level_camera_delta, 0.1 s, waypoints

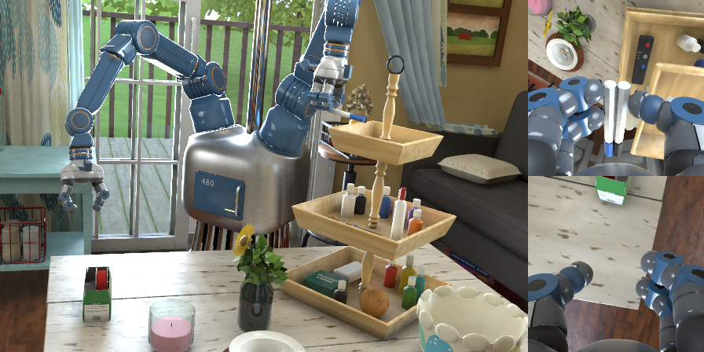R -428 547 1538, 17 91 -38, -91 0 -41, 42, tips 0 -33 116, 15 31 117, -15 31 117. L 172 223 1460, -5 99 -11, 55 12 83, 20, tips 0 22 108, 15 -19 109, -15 -22 109. Camera 743, 2 27 96, 100 -8 0

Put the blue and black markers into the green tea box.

R500500500500500500501t500500500i500500500m500500500 L413499457493481516485t500496498i500504498m500503499
